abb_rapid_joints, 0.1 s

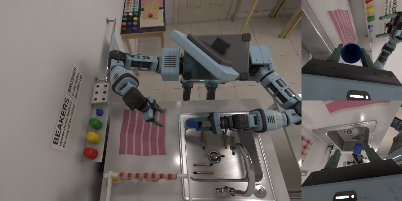R joints 7 116 45 106 144 -76 117, 440 -281 1159, 13 56 -82, -98 -5 -19, 73. L joints 120 33 -85 115 108 -25 45, 437 -89 1070, 1 -94 -34, -48 -30 82, 54. Torso joints 377. Base. Camera 743 -216 1975, -44 -14 -89, -9 99 -11
T_ROB_R: MoveAbsJ [7.4,116.2,44.9,105.8,143.5,-75.8,116.9], vmax, fine, tool0;
T_ROB_R: g_MoveTo 73.1;
T_ROB_L: MoveAbsJ [120.1,32.7,-85.2,115.1,108.4,-25.2,44.8], vmax, fine, tool0;
T_ROB_L: g_MoveTo 54.5;
Set_torso [376.5];
Set_base [0.0,0.0,0.0];

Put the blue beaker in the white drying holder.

T_ROB_R: MoveAbsJ [4.8,114.3,45.9,109.0,147.7,-68.7,117.5], vmax, fine, tool0;
T_ROB_L: MoveAbsJ [125.7,32.3,-92.1,117.0,100.5,-13.7,60.5], vmax, fine, tool0;
T_ROB_L: g_MoveTo 51.5;
